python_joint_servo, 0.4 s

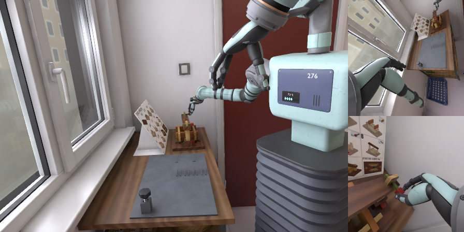R joints -37 45 57 82 52 -69 71, 48 -821 162, 16 -12 -98, -11 -99 10, 0, tips 23 31 104, 19 55 105, 5 29 64. L joints 102 68 -68 91 147 -85 3, 479 138 494, 0 0 -100, -34 94 0, 81, tips 13 10 103, 18 -89 104, 3 -90 105. Torso joints 318. Base. Camera 772 461 557, -40 -88 -27, -90 43 -8
right.servo_j([-0.643, 0.789, 0.992, 1.423, 0.908, -1.204, 1.241])
right.gripper.move(0.000)
right.move_thumb(0.023, 0.031, 0.104)
right.move_index(0.019, 0.055, 0.105)
right.move_middle(0.005, 0.029, 0.064)
left.servo_j([1.776, 1.181, -1.183, 1.588, 2.570, -1.482, 0.061])
left.gripper.move(0.081)
left.move_thumb(0.013, 0.010, 0.103)
left.move_index(0.018, -0.089, 0.104)
left.move_middle(0.003, -0.090, 0.105)
torso.move(0.318)
base.move(0.000, 0.000, 0.000)

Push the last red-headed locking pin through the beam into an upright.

right.servo_j([-0.622, 0.804, 0.980, 1.404, 0.899, -1.205, 1.247])
right.move_thumb(0.023, 0.040, 0.101)
right.move_index(0.018, 0.047, 0.103)
